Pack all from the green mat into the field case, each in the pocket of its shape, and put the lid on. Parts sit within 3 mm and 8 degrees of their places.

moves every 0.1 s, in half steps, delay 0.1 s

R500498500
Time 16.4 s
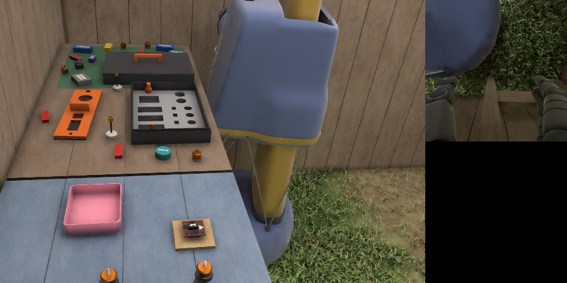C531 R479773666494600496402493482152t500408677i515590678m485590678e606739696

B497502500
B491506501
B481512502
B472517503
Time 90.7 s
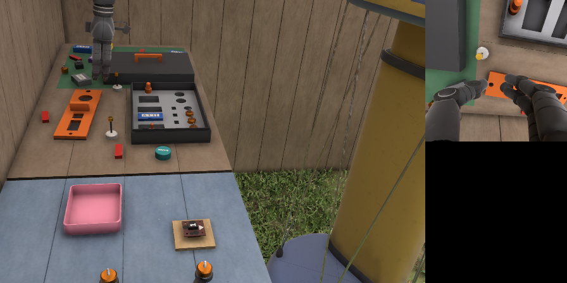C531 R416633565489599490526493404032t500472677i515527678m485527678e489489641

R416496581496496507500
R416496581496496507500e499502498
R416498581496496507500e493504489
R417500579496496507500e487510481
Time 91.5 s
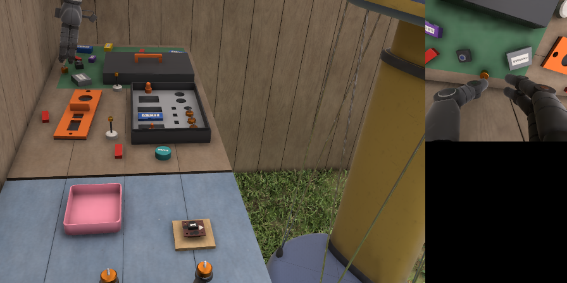C531 R381636598483597482532488406033t500472677i515527678m485527678e486492638

R490522512
R500514500
hold
R504496499499500502500
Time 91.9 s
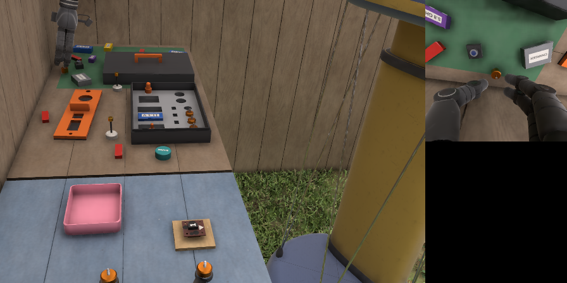C531 R378640601482597482533489406033t500472677i515527678m485527678e485494635

hold
hold
hold
hold
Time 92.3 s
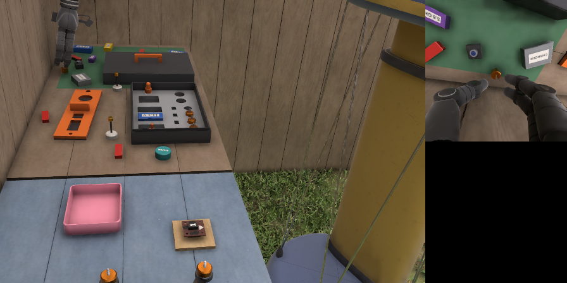C531 R378640601481597482533489406033t500472677i515527678m485527678e486494636

hold
R503494497
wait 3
R502504499
R502510499502502501500
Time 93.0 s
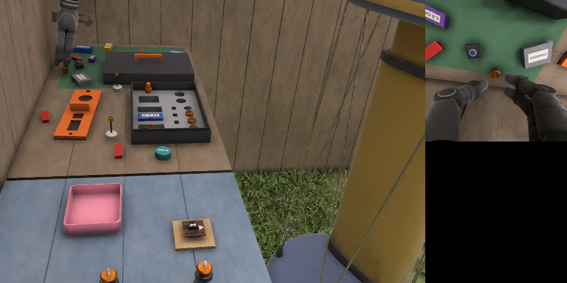C531 R378640600481597482533489406033t500472677i515527678m485527678e485495635

R502518499
R501520498
R502518499
R504514499
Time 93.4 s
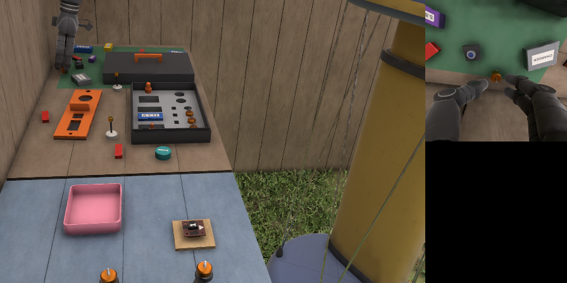C531 R378644600481597483532490406033t500472677i515527678m485527678e484497633

R504506499499500502500
hold
hold
R502496499
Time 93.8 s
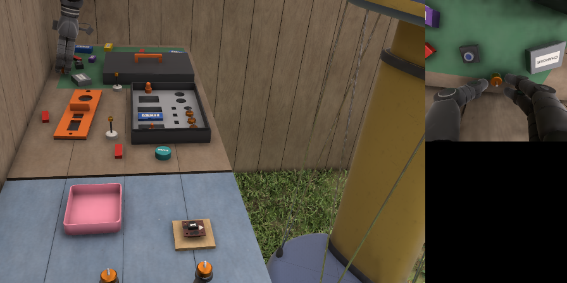C531 R378646600480597483532490406033t500472677i515527678m485527678e484498633

Rt500504500i500495500m500495500
Rt500505500i500494500m500494500
Rt500505500i500494500m500494500
Rt500505500i500494500m500494500
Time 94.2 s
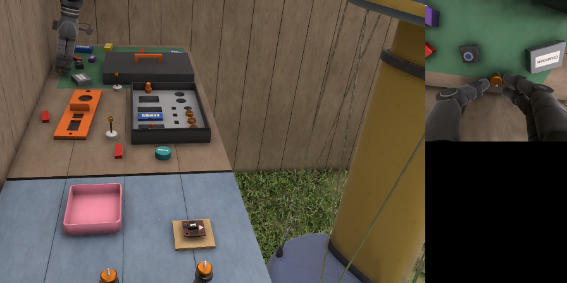C531 R378646600480596483532490406023t500476677i515522678m485522678e484498633

Rt500505500i500494500m500494500
Rt500505500i500494500m500494500
Rt500499500i500499500m500494500
Ri500500499m500494500
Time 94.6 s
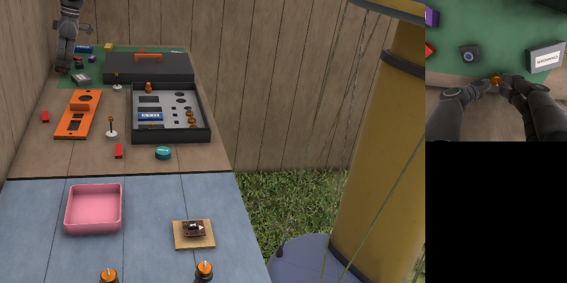C531 R378646600480596483532490406016t500479677i515519679m485515679e484498633

Rm500494500
Rm500494499
Rt500504499i500496499m500498499
Rt500507498i500494498m500498498
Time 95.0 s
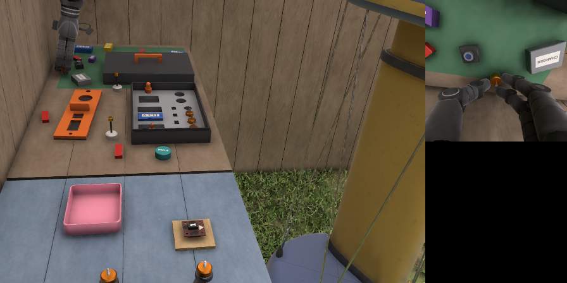C531 R378646600480596483532490406014t500478677i515519678m485509678e484498633

Rt500509497i500492498m500497498
hold
R502492499i500491497
R504478499
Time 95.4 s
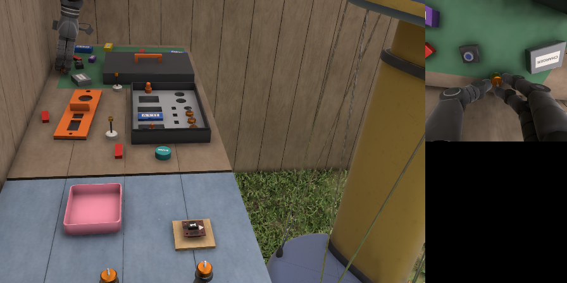C531 R378646600480596483532490406010t500481676i515519679m485506676e484498633

R507460498i500490496
R515436492
R532420483500498500500
R560418468500496500500
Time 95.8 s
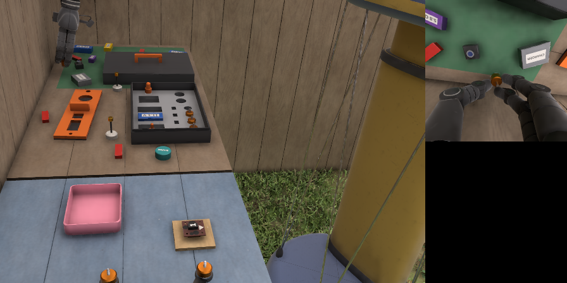C531 R381635599480596483532490406009t500481676i515519678m485506676e489492640

R587430454e535460550
R605454444501496498500e535472544
R613474439499494498500
R616490435499492498500
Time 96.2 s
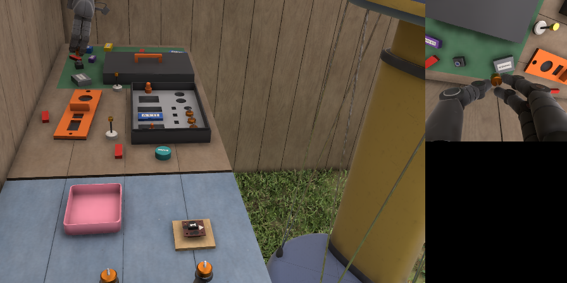C531 R401624587480596483535490407009t500481676i515519678m485506676e498485653

R616496437
R616498437499494498500
R617498438498494499500
R618498436498492499500
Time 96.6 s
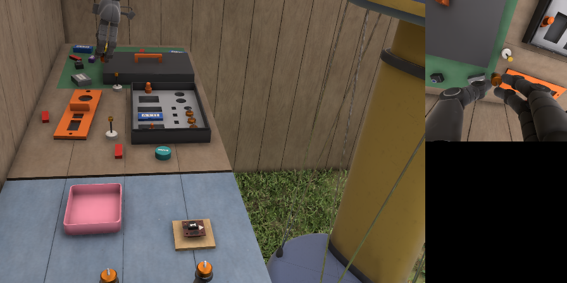C531 R425624574481596482539490409009t500481676i515519678m485506676e505484659

R617496438499494498500
R616496437499494498500
R616498437498494499500
R616498437498494499500e497500497
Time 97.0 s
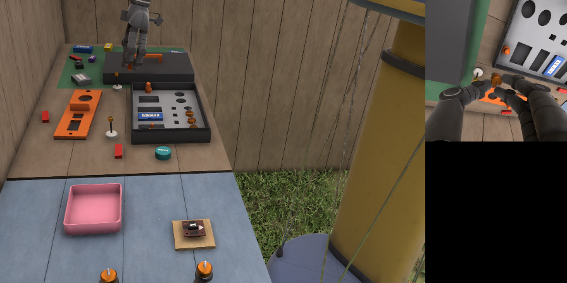C531 R450624561482596480543490410009t500481676i515519678m485506676e507484661

R617498440501494498500
R614498437501494498500
R617504438499494498500
R613514439498494499500
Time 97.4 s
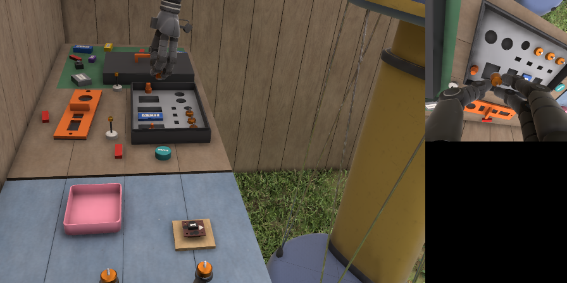C531 R474625548483596480547490412009t500481676i515519678m485506676e504486658

R605528444498494499500
R581544456e466528460
R554554473501496498500e469526465
R527546485
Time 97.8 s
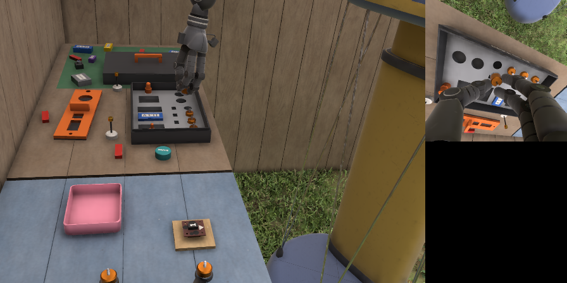C531 R491634538484597479550490414009t500481676i515519678m485506676e496493649

R512534495
R504516499
hold
R502496501
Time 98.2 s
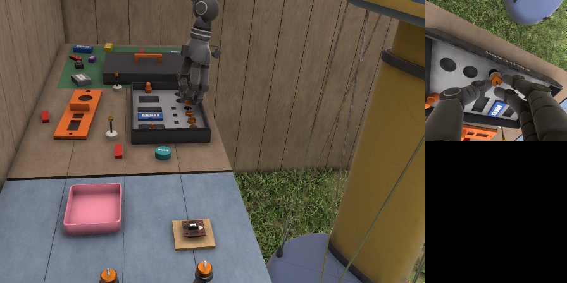C531 R492639538484597479550490414009t500481676i515519678m485506676e495495647

hold
hold
hold
R499502502497500497500
R497506503495500496500
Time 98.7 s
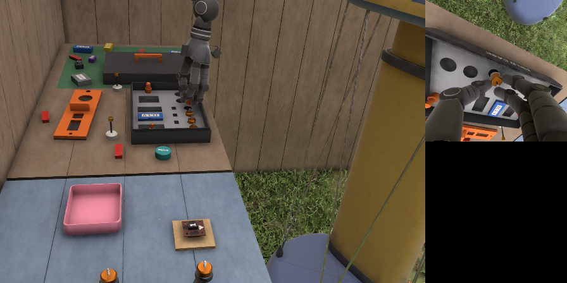C531 R492639538485597479550489414009t500481676i515519678m485506676e495495648

R497508503497500497500
R499508502497500497500
R502510501499500498500
R502510501
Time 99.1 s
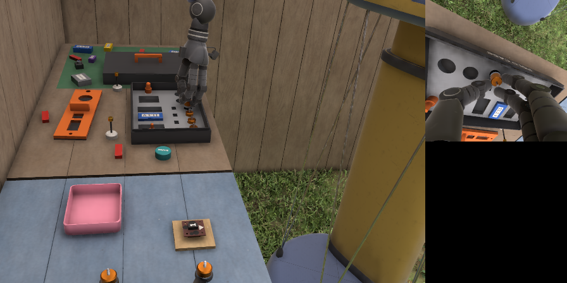C531 R491642539487596476550486414009t500481676i515519678m485506676e496495649

R502506499
R502504499t500505499i500489497m500499500
R504502499
hold
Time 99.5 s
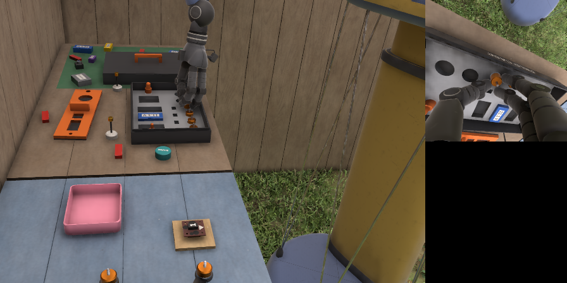C531 R491644538488596477550486414009t500481676i515519679m485505676e496496648

hold
hold
Rt500502499i500494498
Rt500499500i500499500
Rt500498500i500501500m500502500
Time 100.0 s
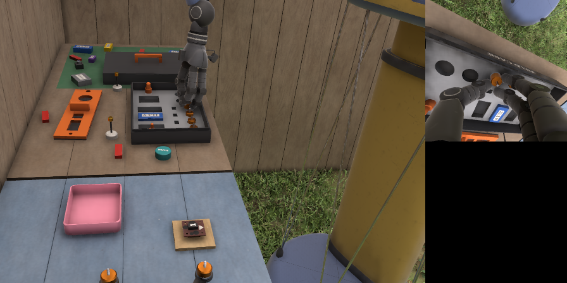C531 R491644538487596477550486414009t500481676i515519679m485505676e496496648

Rt500497500i500503500m500503500
Rt500495500i500503499m500505500
Rt500492501i500505499m500512501
Rt500491501i500503499m500514501
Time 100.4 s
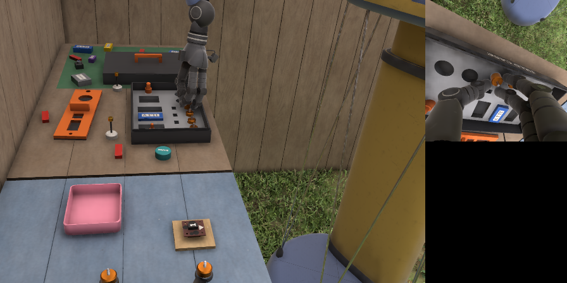C531 R491644538488596477550486414014t500479675i515523679m485509676e496496648

Rt500491502i500501500m500512502
Rt500491502i500499500m500507501
Rt500492502m500504501
Rt500492502
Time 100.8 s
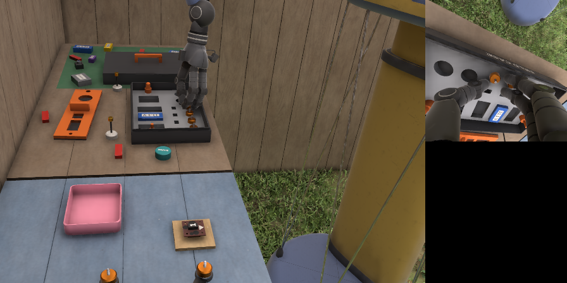C531 R491644538488596477550486414027t500474675i515525678m485522678e496496648

hold
hold
Rt500493503
R502500501t500487502i500505500m500506500
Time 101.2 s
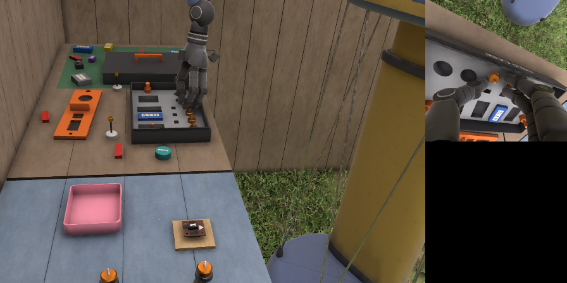C531 R491643538487596477550486414029t500472676i515524678m485523678e496496648

R502488501t500481502i500510500m500511500
R499472504t500480501
R486452519500502500500t500491500
R470442537502506499500t500506499
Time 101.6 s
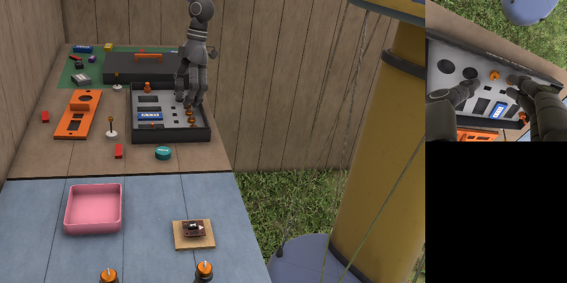C531 R490638540487596477549486414058t500453677i515533678m485533678e498493652

R448448559505508497500t500511499
R432462578505510497500
R422478589505512497500
R419490592505512497500t500502500
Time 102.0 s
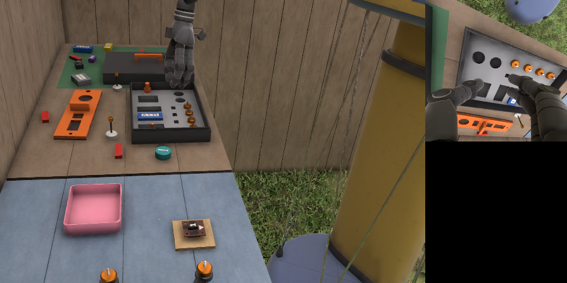C531 R476630556488597480543487410048t500464677i515534678m485534678e508486662

R420496590505512497500
R420496590507512498500
R422496591507512496500
R422496591507512498500
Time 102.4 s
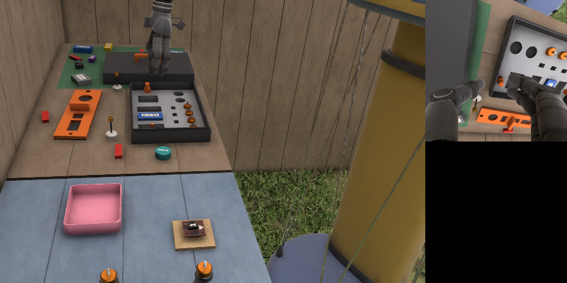C531 R459630576489598485534489407047t500465677i515534678m485534678e513483666

R421498593507512498500
R419498592505512497500
R419498592505512497500
R422496591505512497500e484500491
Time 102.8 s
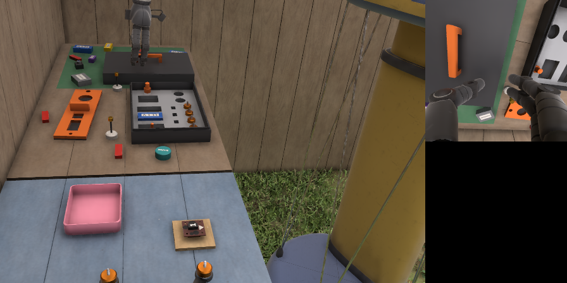C531 R441630596491599489526491404047t500465677i515534678m485534678e515483667

R422496591507512498500e477500485
R420494590507512498500
R420496590507512496500
R422496591506510495500
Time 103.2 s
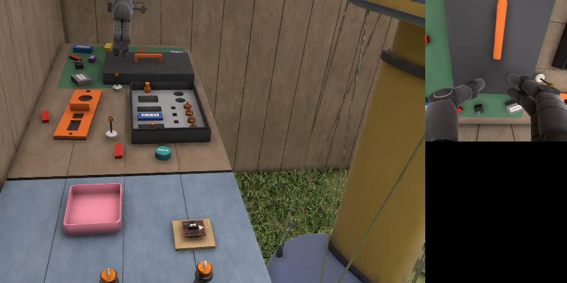C531 R424630616494600493517494402047t500465677i515534678m485534678e510483664

R420498590505512497500
R422498591507512498500
R420496590507512498500e441520446
R420498590505512497500e436520434
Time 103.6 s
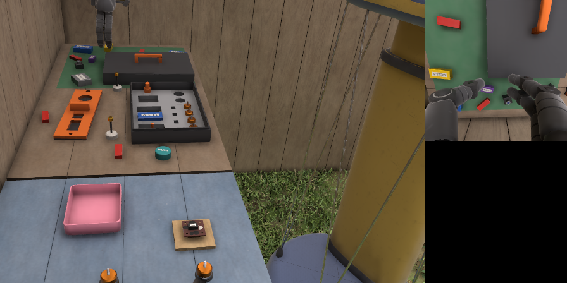C531 R406630636497600496508496400047t500465677i515534678m485534678e502486656

R422502589505512497500
R428512585507510496500
R438524571507508498500e422556394
R451532556504508499500e429570392
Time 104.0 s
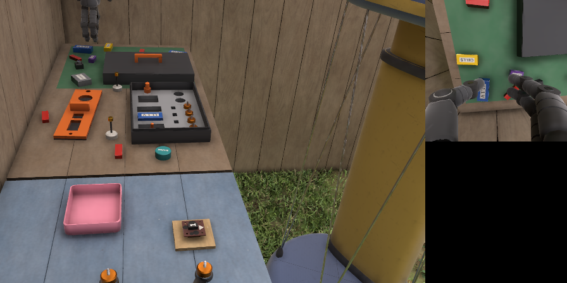C531 R391633654500600498501498400047t500465677i515534678m485534678e488492640

R470532535
R492530512504502501500
R504516501
R505504497
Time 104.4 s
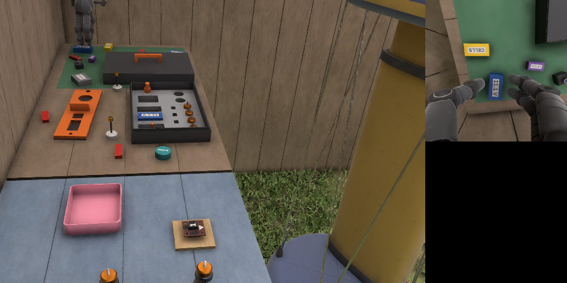C531 R386640659500600499498499400047t500465677i515534678m485534678e483500630

hold
hold
R507504498
R507512498502498501500
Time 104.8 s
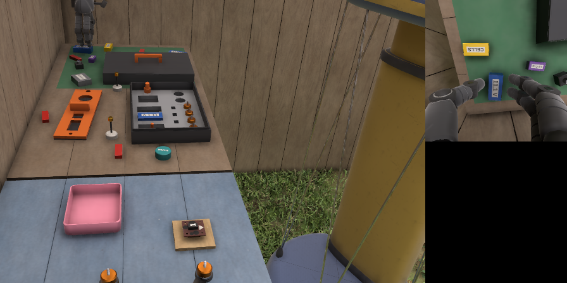C531 R386640659500600500498500400047t500465677i515534678m485534678e483501630

R507518498
R507520498
R505518497
R504514499
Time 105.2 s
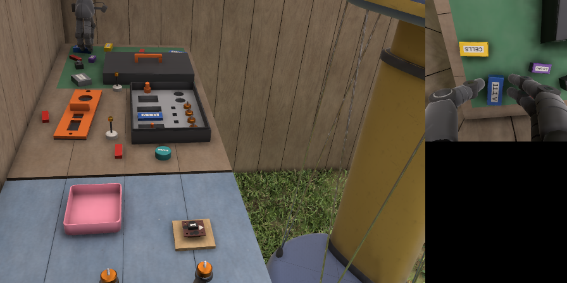C531 R386645659500600500499500400047t500465677i515534678m485534678e482505627

R506506500
hold
hold
hold
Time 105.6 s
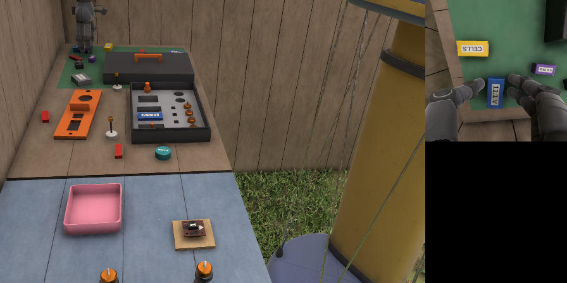C531 R386647659500600500499500400047t500465677i515534678m485534678e482506626

hold
hold
R509494499
hold
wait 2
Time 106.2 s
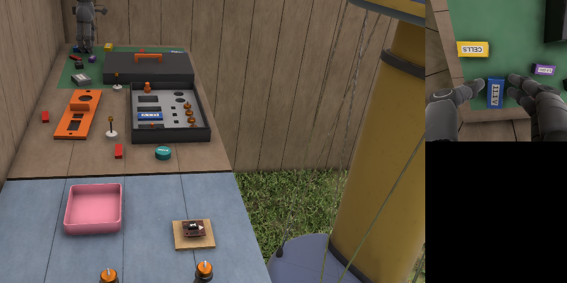C531 R386647659500600500499500400047t500465677i515534678m485534678e482506627

Rt500504500i500495500m500496500
Rt500505500i500494500m500495500
Rt500505500i500494500m500495500
Rt500505500i500494500m500495500
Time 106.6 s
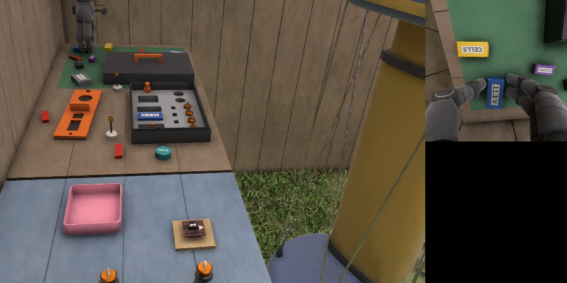C531 R386647659500600500499500400038t500469677i515529678m485530678e482506627

Rt500505500i500494500m500495500
Rt500505500i500494500m500495500
Rt500499500i500499500m500495500
Rt500503499i500497499m500498499
Rt500507498i500495498m500497499
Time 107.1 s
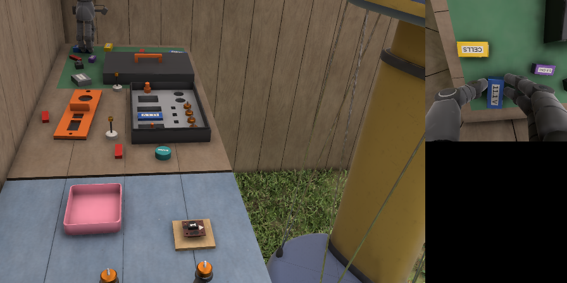C531 R386646659500600500499500400032t500471677i515525679m485526679e482506627

Rt500510497i500493498m500496498
R507492498m500495498
R507478498i500493498m500494498
R507460496
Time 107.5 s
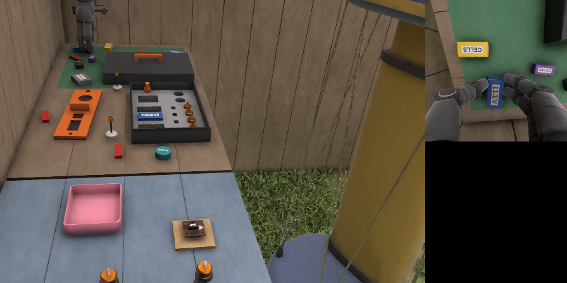C531 R386645659500600500499500400030t500473677i515525678m485526678e482504628

R511434485500492500500
R520418470500482500500
R534418445500468500500
R542432423498454499500
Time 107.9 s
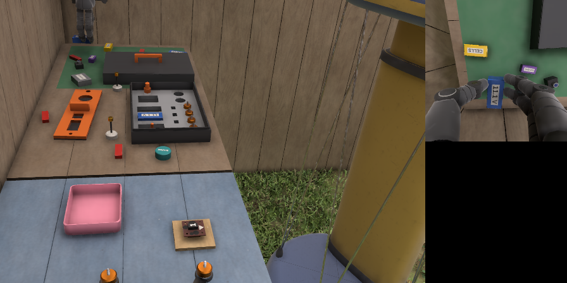C531 R390631653499600501512501401030t500473677i515525678m485526678e488490641

R547452410499446498500
R548472406499444498500
R548488404499442498500
R550494406498442499500
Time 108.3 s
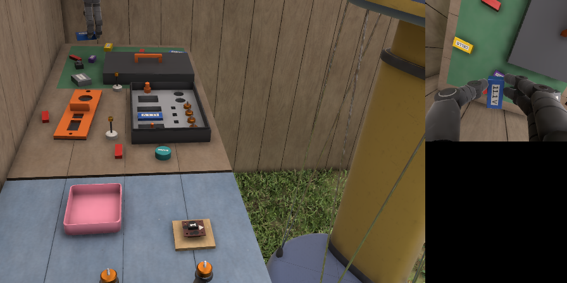C531 R399625633499600501551501414030t500473677i515525678m485526678e495483649

R550496406498442499500
R550496406498444499500
R548496404499442498500
R550496406499444498500
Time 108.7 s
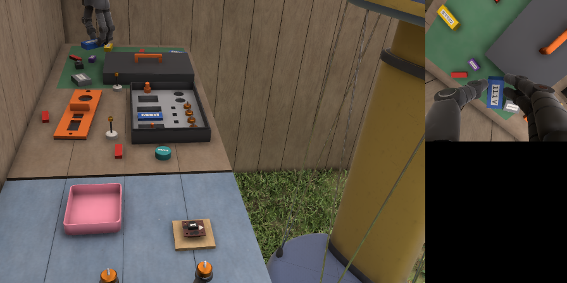C531 R409625613499600501582501443030t500473677i515525678m485526678e496482651

R547496408498444499500
R549496408498444499500
R550494406498444499500e479496479
R550496406498444499500
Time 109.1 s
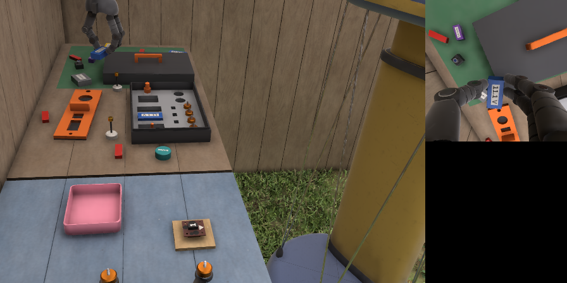C531 R419625594499600500598501481030t500473677i515525678m485526678e495481649

R549496408498442499500
R549496408499442498500
R547494408500444500500
R548496406500444500500e468500461
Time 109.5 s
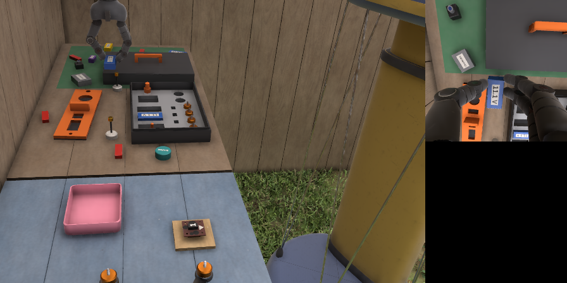C531 R428625574499600500597501524030t500473677i515525678m485526678e490481644

R550496406499444498500e465498456
R549496408499444498500e467500456
R549496408498444499500e469500457
R549496408498444499500e465498450
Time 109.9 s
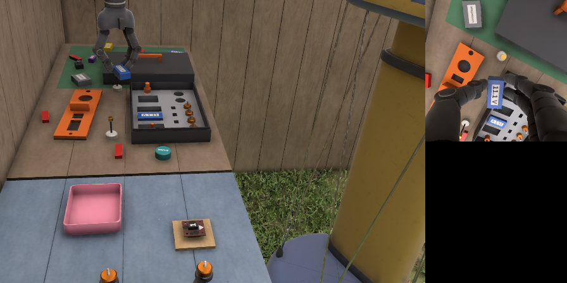C531 R438625554499600500579501562030t500473677i515525678m485526678e483481635

R547496408498444499500
R548496406500442500500
R550496406500442500500
R550496406498444499500
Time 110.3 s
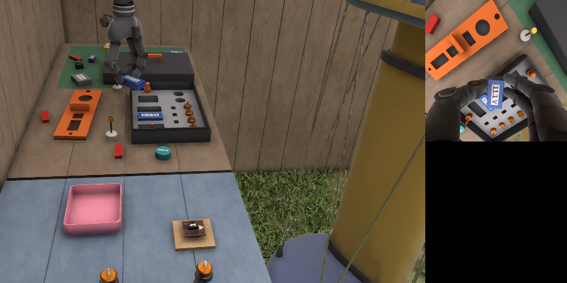C531 R448625534499600500546500589030t500473677i515525678m485526678e475480622

R549500408499444498500e464502426
R549504408499444498500e464502420
R547514408498444499500e466508414
R547528414500446500500
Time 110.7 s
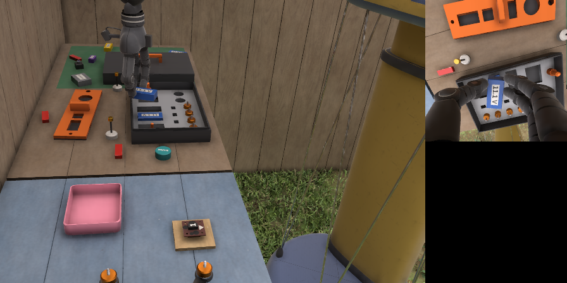C531 R458627515500600500506500600030t500473677i515525678m485526678e467481604

R538542432500458500500
R527550454498472499500
R515546477498486499500
R506532494
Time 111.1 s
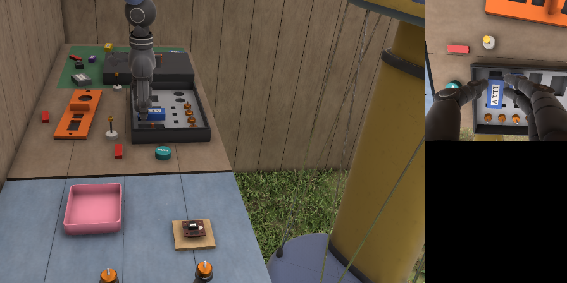C531 R463637504501600500482500598030t500473677i515525678m485526678e464487591

R502516501
hold
hold
hold
hold
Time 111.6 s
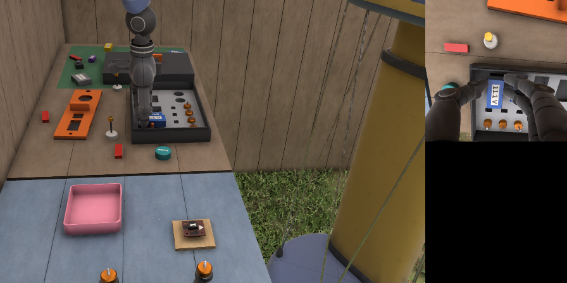C531 R463639504500600500483501598030t500473677i515525678m485526678e464488591

hold
R500498500
hold
hold
hold
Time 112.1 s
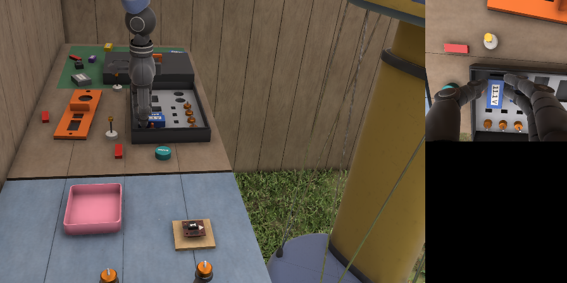C531 R463640504500600499483501598030t500473677i515525678m485526678e464489591

R501500502
R499506504500498500500
R499508504
R502508501
R502506499
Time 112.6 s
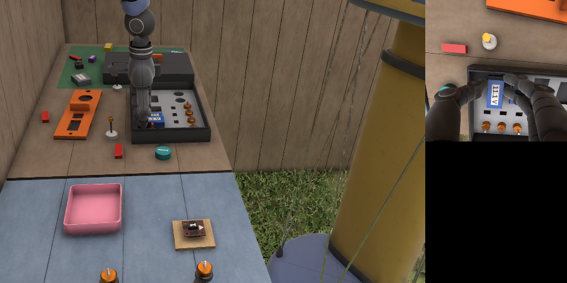C531 R462641504501600500482501598030t500473677i515525678m485526678e464490591

R502504499
R502500499
hold
hold
